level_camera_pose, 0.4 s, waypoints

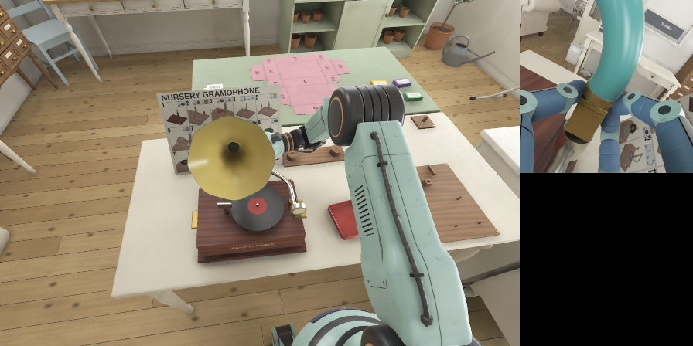R -75 563 475, -96 3 -29, -29 6 96, 13, tips 0 -27 145, 3 7 142, -6 7 143. Base. Head -8 54. Camera 759, 0 81 59, 100 0 0
R481641369404503471471506596013t500500500i500500500m500500500 B500500500 E500500

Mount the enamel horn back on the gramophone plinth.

R481642369404503471471507596038t500540474i467475460m535476460 E499500
